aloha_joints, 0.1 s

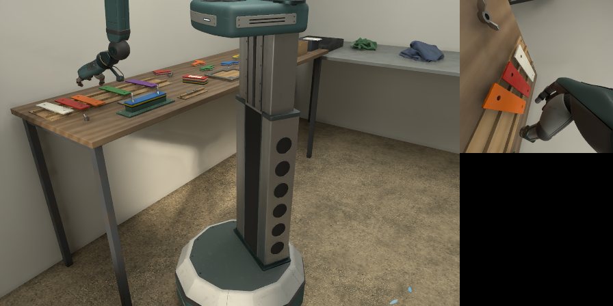R joints 47 71 102 -51 -58, 452 -445 940, -2 -72 -70, 100 -7 4, 38, tips 15 10 124, 15 83 125, 6 43 74. Torso joints 881. Base. Camera 521 1060 1325, -37 -81 -45, -91 41 -1
[0.814, 1.240, 1.787, -0.897, -1.008, 0.40, 0.015, 0.010, 0.124, 0.015, 0.083, 0.125, 0.006, 0.043, 0.074, 0.881, 0.000, 0.000, 0.000]

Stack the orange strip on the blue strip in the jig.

[0.795, 1.352, 1.638, -0.918, -1.126, 0.40, 0.015, 0.009, 0.124, 0.015, 0.084, 0.125, 0.006, 0.043, 0.074, 0.881, 0.000, 0.000, 0.000]
